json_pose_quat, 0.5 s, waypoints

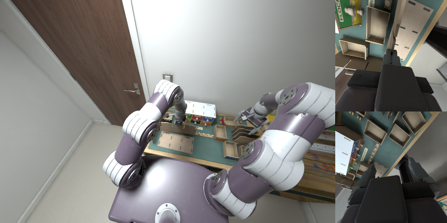R 432 -371 365, -1 0 -100, -73 -69 0, 94. L 457 20 202, -1 0 -100, -100 -8 1, 5. Base. Camera 16 13 965, 58 12 -81, 20 -98 0
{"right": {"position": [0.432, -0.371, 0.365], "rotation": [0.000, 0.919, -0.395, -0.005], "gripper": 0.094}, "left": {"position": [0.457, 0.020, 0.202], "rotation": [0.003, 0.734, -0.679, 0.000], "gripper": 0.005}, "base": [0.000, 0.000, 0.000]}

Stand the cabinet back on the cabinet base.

{"left": {"position": [0.447, 0.015, 0.162], "rotation": [0.000, 0.694, -0.720, 0.001], "gripper": 0.000}}
